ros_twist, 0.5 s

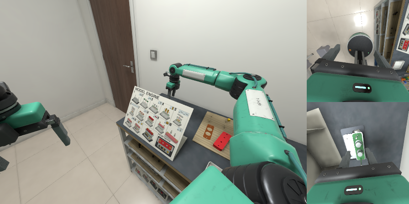R 637 -528 170, 7 2 -100, 26 -97 0, 48. L 411 122 318, 0 0 -100, 0 -100 0, 110. Base. Head -32 33. Camera 130 -49 563, 71 -44 -55, -53 -85 0

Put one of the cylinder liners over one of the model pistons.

right_twist: {linear: {x: 0.001, y: 0.001, z: 0.000}, angular: {x: 0.00, y: 0.00, z: 0.00}}
right_gripper: {position: 0.048}
left_twist: {linear: {x: 0.001, y: 0.001, z: 0.000}, angular: {x: 0.00, y: 0.00, z: 0.00}}
left_gripper: {position: 0.110}
cmd_vel: {linear: {x: -0.023, y: -0.004}, angular: {z: -0.130}}
head: {pan: 0.00, tilt: 0.00}
